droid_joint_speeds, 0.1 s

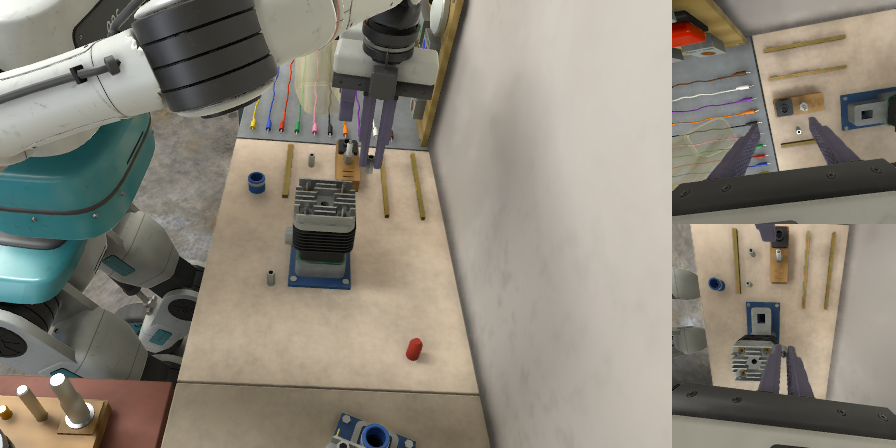R joints 116 9 -108 75 -62 85 -23, 494 -19 191, 1 0 -100, 99 -10 1, 10. L joints 123 42 -122 102 -68 77 -129, 460 220 139, 0 0 -100, 0 -100 0, 86. Torso joints 279. Base. Camera 417 -621 644, 4 71 -70, 100 2 8

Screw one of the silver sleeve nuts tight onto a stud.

[-0.02, 0.09, 0.25, 0.07, -0.12, 0.20, -1.27, 1.00, 0.00, 0.00, 0.00, 0.00, 0.00, 0.00, 0.00, 0.33, 0.001, 0.000, 0.000, 0.00]
